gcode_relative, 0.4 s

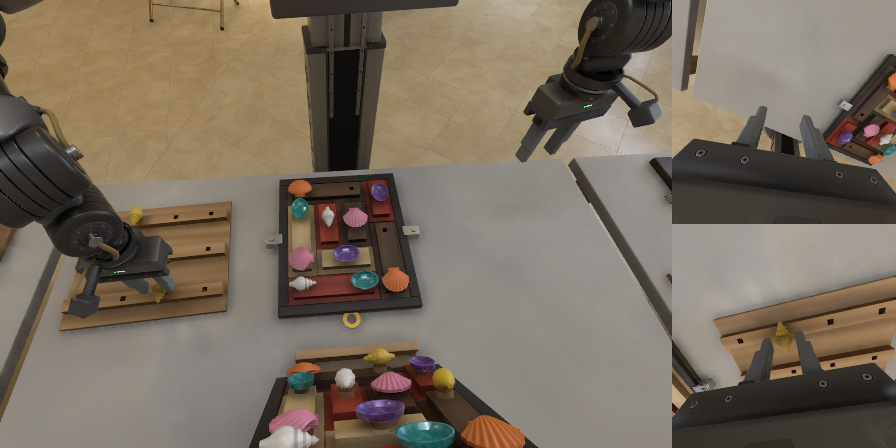R 513 -434 839, 0 0 -100, -3 -100 0, 32. L 429 240 981, 0 0 -100, 17 -99 0, 47. Camera 790 -165 1393, -54 9 -84, 15 99 1

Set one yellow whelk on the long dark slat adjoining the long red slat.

T1 G91 G1 X0.5 Y-0.1 Z-11.7 A-0.3 B-0.3 C0.0 S19.1
